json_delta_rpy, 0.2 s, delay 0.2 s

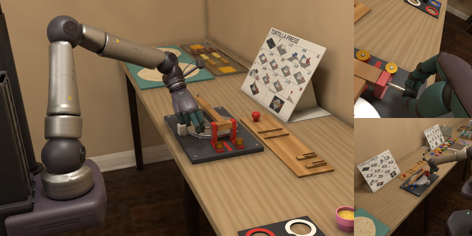R 486 131 88, 25 0 -97, -3 -100 -1, 15, tips 15 33 124, 23 63 126, 7 64 125, -10 43 56, -22 42 51. Base. Camera 127 -1145 682, 20 90 -39, 97 -25 -7

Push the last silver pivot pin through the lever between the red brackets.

{"arm": {"position": {"x": 5.1, "y": 0.1, "z": 0.0}, "grip": 0.00}}
